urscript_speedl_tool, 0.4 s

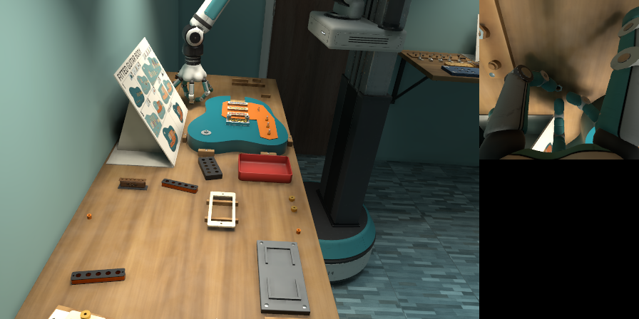R -143 586 1498, 0 100 0, 61 0 -79, 24, tips 0 -20 133, 113 -37 129, 12 16 133, -12 16 133, -113 -36 129. Base. Camera 600, 4 49 87, 100 -7 0

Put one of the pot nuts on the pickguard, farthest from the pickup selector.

speedl(in_tool([0.000, -0.001, 0.023, 0.00, 0.00, 0.00]), a=5)
rq_move(215)
set_thumb([0.000, 0.000, 0.000])
set_index([0.000, 0.000, 0.000])
set_middle([0.000, 0.000, 0.000])
set_ring([0.000, 0.000, 0.000])
set_little([0.000, 0.000, 0.000])
set_base([0.000, 0.000, 0.000])
